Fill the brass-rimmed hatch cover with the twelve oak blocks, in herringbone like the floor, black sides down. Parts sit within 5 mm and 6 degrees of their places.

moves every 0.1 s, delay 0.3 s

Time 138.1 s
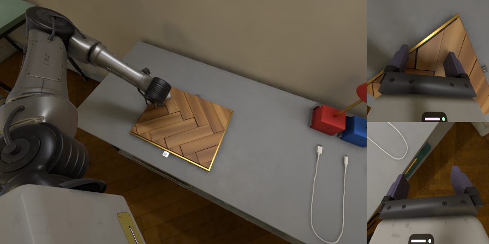C564 R610624188543588521542500409094e574587098 L472654354483588545594501534080e411573350 E556563

L480457518
L474460524
L471465525
L473470523
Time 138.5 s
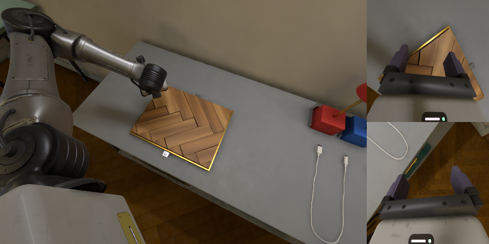C564 R610624188543588521542501409094e574587098 L469639357484588545594500533080e402571346 E556563

L479478518
L486485513e486506488
L494492506
hold
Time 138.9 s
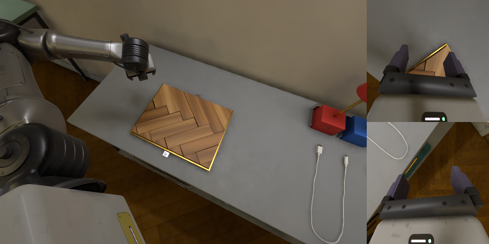C564 R610625188543588521542501409094e574587098 L458625366484588545594500533080e387572336 E556563

L500500500
hold
hold
hold
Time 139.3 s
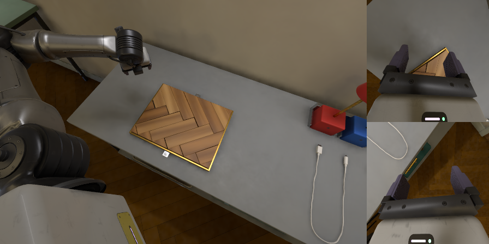C564 R610625188543588521542500409094e574587098 L455623369484588545594500534080e383573333 E556563

hold
hold
hold
hold
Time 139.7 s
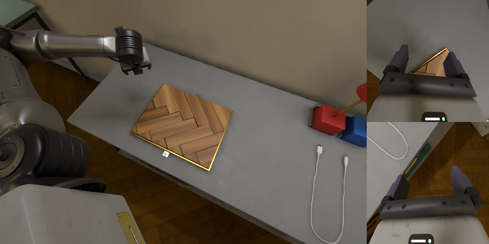C564 R610625188543588521542500409094e574587098 L455623369484588545594500534080e383573333 E556563

hold
hold
hold
hold
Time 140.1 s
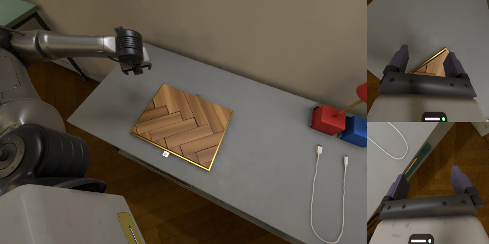C564 R610625188543588521542500409094e574587098 L455623369484588545594500534080e383573333 E556563

done
